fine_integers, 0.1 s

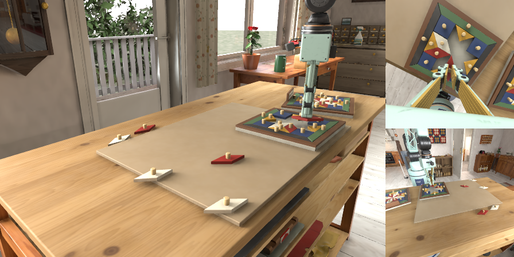R 500 173 910, 0 0 -100, 37 -93 0, 11. Camera 152 1123 1198, 63 -70 -35, -75 -67 -2
49962,17338,91011,-30830,-5992,66,1061

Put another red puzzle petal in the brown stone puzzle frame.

49969,17382,90058,-30830,-5994,65,0
